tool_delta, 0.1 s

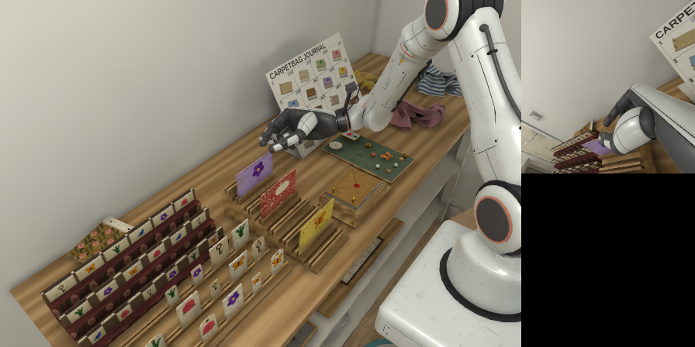R 5 633 867, -74 22 -64, -63 9 77, 3, tips 21 49 176, 22 84 178, 9 62 106, -14 58 94, -30 55 85. Base. Camera 1634, -2 65 76, 100 3 0

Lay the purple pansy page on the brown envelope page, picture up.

R491500503500500500501t500500500i500500500m500500500r500500500l500500499 B500500500
